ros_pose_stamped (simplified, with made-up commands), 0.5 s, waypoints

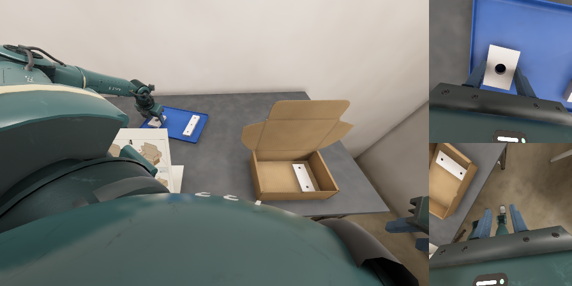R 360 -208 225, 17 -1 -99, -1 -100 1, 36. L 364 638 30, 20 17 -96, 34 -93 -10, 55. Base. Head 39 51. Camera 89 48 568, 49 39 -78, 63 -78 0
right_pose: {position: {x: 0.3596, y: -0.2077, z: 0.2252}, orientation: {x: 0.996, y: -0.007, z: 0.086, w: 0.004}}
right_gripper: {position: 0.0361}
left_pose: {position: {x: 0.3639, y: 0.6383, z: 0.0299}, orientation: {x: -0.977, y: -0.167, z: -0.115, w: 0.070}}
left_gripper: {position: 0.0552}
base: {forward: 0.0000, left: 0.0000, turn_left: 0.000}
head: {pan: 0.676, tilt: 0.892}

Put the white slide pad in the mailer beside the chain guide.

right_pose: {position: {x: 0.3591, y: -0.2080, z: 0.2255}, orientation: {x: 0.996, y: -0.007, z: 0.087, w: 0.004}}
left_pose: {position: {x: 0.3572, y: 0.6115, z: 0.1383}, orientation: {x: -0.975, y: -0.176, z: -0.113, w: 0.069}}
left_gripper: {position: 0.0452}
base: {forward: 0.0000, left: -0.0003, turn_left: 0.000}
